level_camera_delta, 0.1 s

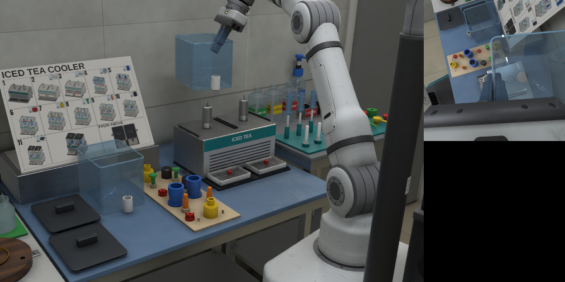R 16 281 1532, -46 87 -20, -39 1 92, 3. Camera 691, 1 35 94, 100 -2 0

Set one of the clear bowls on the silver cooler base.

R529518487501479500497
